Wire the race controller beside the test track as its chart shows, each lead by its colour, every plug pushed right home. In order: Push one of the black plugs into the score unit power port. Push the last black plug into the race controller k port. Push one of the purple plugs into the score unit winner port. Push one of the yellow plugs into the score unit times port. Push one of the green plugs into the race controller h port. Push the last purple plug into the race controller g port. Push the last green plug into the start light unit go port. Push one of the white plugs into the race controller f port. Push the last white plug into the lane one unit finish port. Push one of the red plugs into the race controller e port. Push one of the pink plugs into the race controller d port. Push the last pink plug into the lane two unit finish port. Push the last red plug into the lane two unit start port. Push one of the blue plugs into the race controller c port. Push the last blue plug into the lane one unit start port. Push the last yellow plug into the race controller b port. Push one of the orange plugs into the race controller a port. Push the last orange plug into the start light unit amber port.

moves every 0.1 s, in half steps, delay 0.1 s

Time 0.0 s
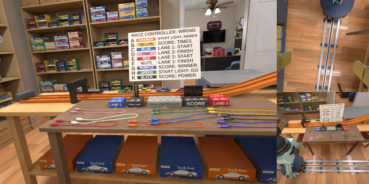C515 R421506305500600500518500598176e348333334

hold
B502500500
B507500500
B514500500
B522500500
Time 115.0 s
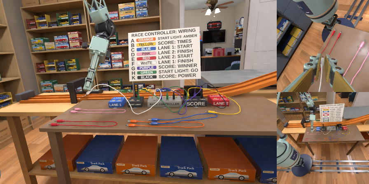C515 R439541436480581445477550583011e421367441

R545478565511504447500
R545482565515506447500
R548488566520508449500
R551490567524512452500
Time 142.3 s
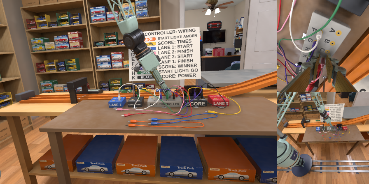C515 R536564466548588504490501600020e451386430

R497494499
R497488499497502499500
R494470501495506498500
R492456502494508501500
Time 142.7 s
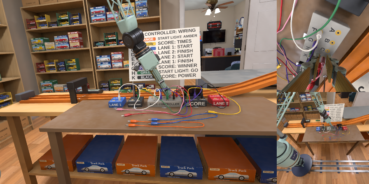C515 R536562466549587502492502600020e450385431

R487438500497510503500
R484430494502512508500
R478428486505512511500
R473430475508512512500
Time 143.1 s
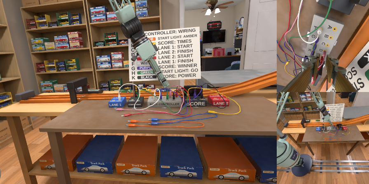C515 R532548466546589498499503600020e444376429

R465442463509514516500
R459456453508514518500
R452468447510514522500
R442476445511514524500
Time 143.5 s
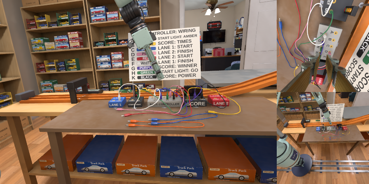C515 R525537458537593500509496600020e437364419

R436484457511512524500
R432488472511510524500
R430494486510508526500
R429496495508506532500
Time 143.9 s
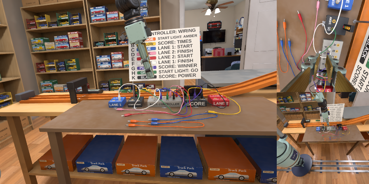C515 R511533450522597506518490598020e434355408

R430498501509506538500
R428502507512506545500
R426506506514504551500
R427514503512502554500
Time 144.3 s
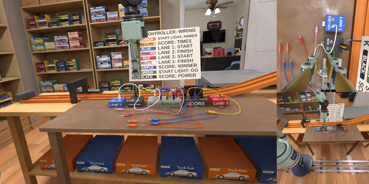C515 R495532450497599512526489596020e435354404

R430524497513500556500
R436538490511502557500
R449550486510502555500
R466558487510502550500
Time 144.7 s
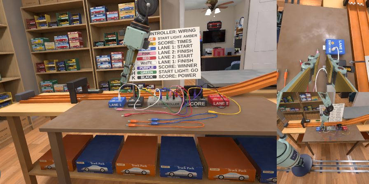C515 R481538449461590518530494595020e448365403

R479562488509500549500
R489564490509500544500
R497566495509502540500
R502564495510502537500
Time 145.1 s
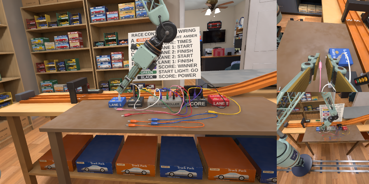C515 R477551447434572523532498595020e469389403

R505562496510500535500
R505556496511500533500
R501542497509500524500
R501526497506502517500
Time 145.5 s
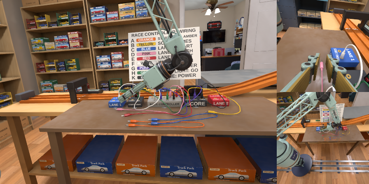C515 R478563446419552527531500595020e485417402

R499512498
hold
hold
hold
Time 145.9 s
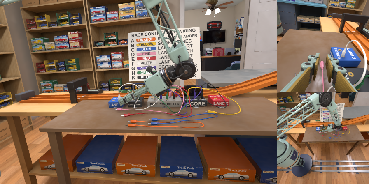C515 R478565446416547528532500595020e489426402

R498506501
R493512503
R489522505
R487528506
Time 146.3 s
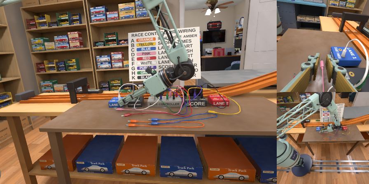C515 R477567447416547528532500595020e489426402

R489528505
R493522503
R496514502
R498510501
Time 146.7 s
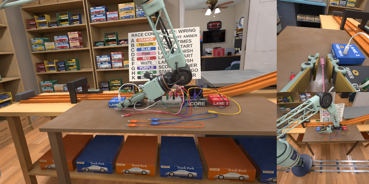C515 R475572448416547528532500595020e490430404

hold
hold
R500500500500502500480
hold
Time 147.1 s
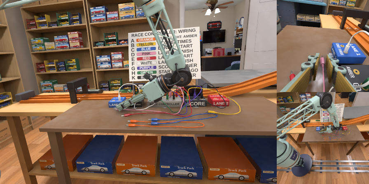C515 R474573448416547528532500595020e490431404

hold
hold
hold
hold
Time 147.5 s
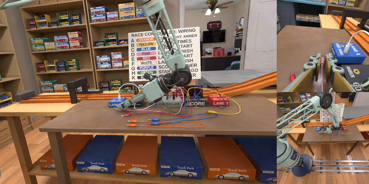C515 R474573448417547529533500594011e490431403

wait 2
R500494500501498497500
R500484500502498495500
R498460501500496487500
R498434501500494480500
R504414500497490475500
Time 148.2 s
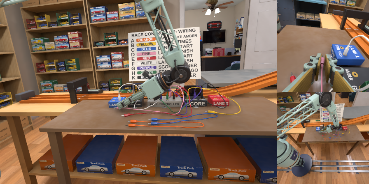C515 R474570448418550529532498595011e488425403

R512406501499490474500
R524400500498488472500
R551400496499488470500
R582408495499486465500
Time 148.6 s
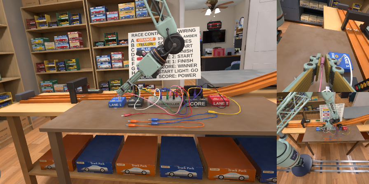C515 R477550448429566524525492597011e475397403

R608430490501486464500
R622456488500486462500
R633476483500488462500
R635486482499488461500
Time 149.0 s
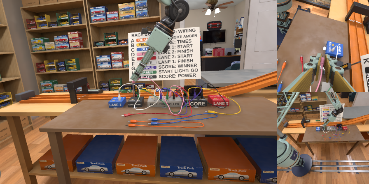C515 R498534446446582518512486598011e465382399

R634494480500490458500
R634500480500490456500
R636502479501488455500
R635504482501488455500
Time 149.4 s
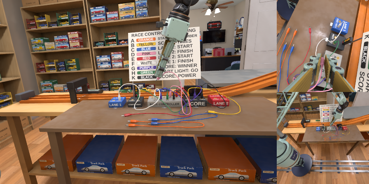C515 R527531442469594515499484599011e466381396

R635506482500490456500
R637506483500490456500
R636508486501488455500
R636508490501488453500
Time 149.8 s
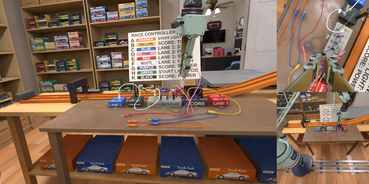C515 R556532439494599514486485598011e468383394

R637508501501490453500
R631516512501490455500
R619534524501490455500
R595552529500490458500
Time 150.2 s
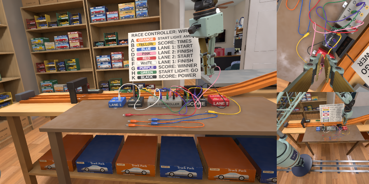C515 R585533439521596516473490596011e473389394

R557564522502492466500
R524560513502496475500
R506540504501498484500
R500522500
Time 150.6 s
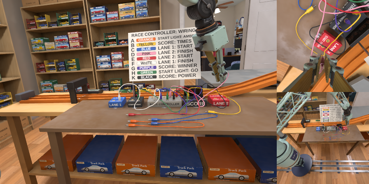C515 R599544444541589519465496594011e477397397

R499510498
hold
hold
hold
